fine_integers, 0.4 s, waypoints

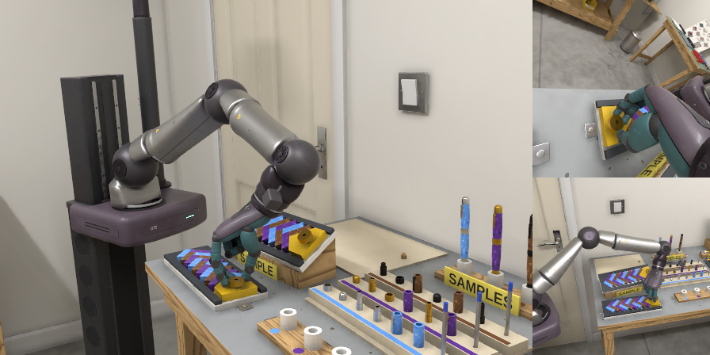R 582 -183 904, -1 0 -100, -86 -50 1, 13, tips 5 33 122, 24 66 126, 5 58 123, -10 43 56, -22 42 51. Base. Camera 1246 -856 1295, -64 74 -22, 76 65 -4
58179,-18330,90354,27219,-15653,-128,1334,454,3350,12216,2436,6550,12632,499,5817,12333,-967,4274,5583,-2188,4162,5064,0,0,0

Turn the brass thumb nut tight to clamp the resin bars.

58465,-18746,90377,27280,-15592,-18,3745,1395,1961,12367,2443,7296,12517,589,7320,12492,-965,4007,6057,-2142,3998,5525,34,-30,-10
